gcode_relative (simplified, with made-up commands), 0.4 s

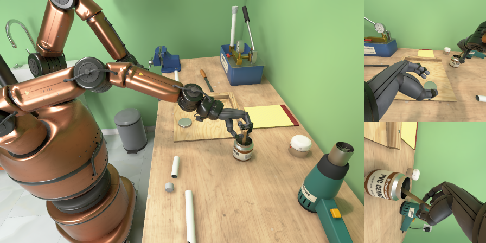R 795 -208 121, 39 -65 -66, 92 34 21, 1, tips 14 27 90, 16 46 92, 5 36 56, -8 35 50. L 530 37 142, 29 -73 -61, -93 -37 0, 39, tips 12 -13 105, 20 -65 106, 5 -65 106, -9 -34 55. Camera 612 -668 573, -3 78 -63, 100 -3 -7

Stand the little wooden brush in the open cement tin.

T1 G91 G1 X0.1 Y-0.1 Z-3.1 A0.0 B0.0 C0.0 S0.0
T2 G91 G1 X0.0 Y0.0 Z0.0 A0.0 B0.0 C0.0 S39.1
